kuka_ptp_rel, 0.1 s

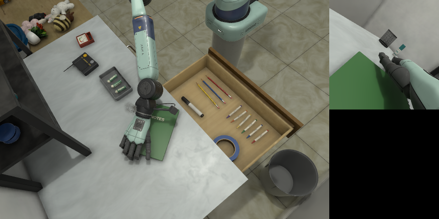R joints 24 87 67 83 -156 24 79, 712 252 122, 39 18 -90, 74 53 43, 0, tips 64 96 80, 23 81 105, 5 86 111, -13 80 106, -32 68 91. Camera 697 554 940, -17 -42 -89, -80 59 -12

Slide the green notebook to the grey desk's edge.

PTP_REL {A1 1.82, A2 1.02, A3 1.19, A4 3.14, A5 -1.69, A6 4.83, A7 1.84}
